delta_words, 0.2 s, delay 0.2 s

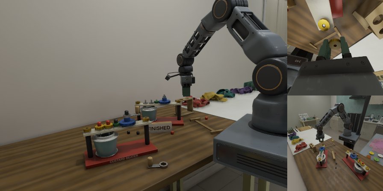R 226 202 1012, 1 100 0, 13 -1 99, 30. Base. Camera 365, -1 19 98, 100 6 0

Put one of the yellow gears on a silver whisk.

R left 97 up 38 away 5 tipaway 0 close 6 B500500500
